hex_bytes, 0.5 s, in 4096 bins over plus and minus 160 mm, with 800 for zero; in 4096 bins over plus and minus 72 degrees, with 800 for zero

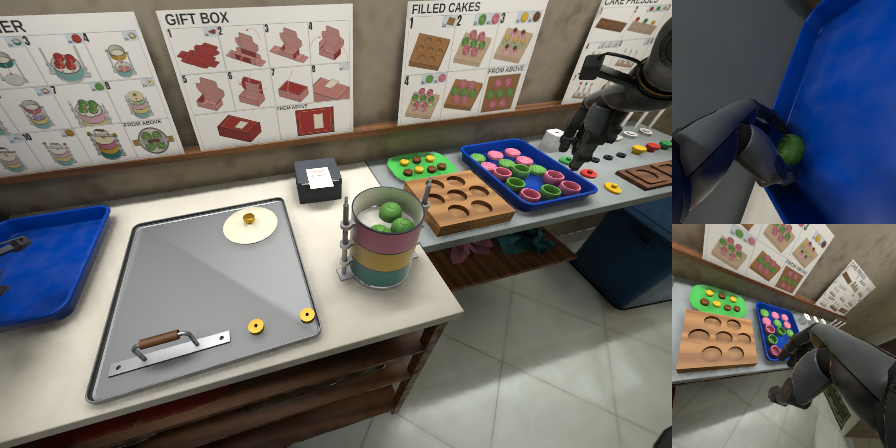R 412 251 442, 1 100 0, 40 0 92, 42, tips 17 18 124, 26 76 125, 6 76 125, -13 40 67. L -694 490 268, -15 95 -27, 95 6 -31, 32, tips 16 -13 123, 27 -79 125, 6 -44 74, -13 -40 67. Base. Head -7 43. Camera 512, 0 69 73, 100 0 0

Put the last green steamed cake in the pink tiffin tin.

80080080080080080090C800800800800800800800800800800800800800800800800800800C3280C7BC800800856800800800800800800800800800800800800
